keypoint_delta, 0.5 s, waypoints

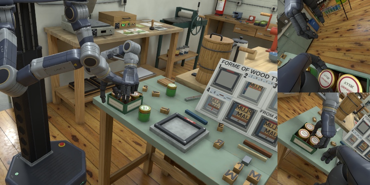R -70 474 857, 0 100 0, 71 0 71, 58, tips 15 10 125, 24 83 126, 6 84 126, -10 40 66, -21 39 60. L -10 539 995, 0 100 0, -5 0 100, 47, tips 14 -15 124, 25 -77 125, 7 -77 125, -10 -43 56, -22 -42 51. Base. Camera 615, 5 46 89, 100 -10 0

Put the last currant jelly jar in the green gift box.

R500500500503500504497500497t500500500i500500500m500500500r500499499l500500500 L501501500498500504499500494t500504500i500497500m500497500r500500500l500500500 B500500500
